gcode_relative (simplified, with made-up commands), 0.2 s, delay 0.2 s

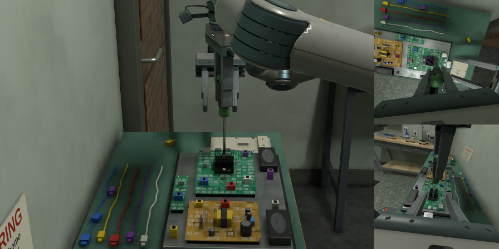R 554 -35 145, -3 88 -47, 100 4 0, 60. L 543 36 190, 0 0 -100, 34 -94 0, 33. Base. Camera 497 1234 629, 10 -92 -39, -99 -10 -2

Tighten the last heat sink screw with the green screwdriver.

T2 G91 G1 X0.2 Y-0.5 Z0.0 A-0.2 B0.2 C-23.9 S22.8
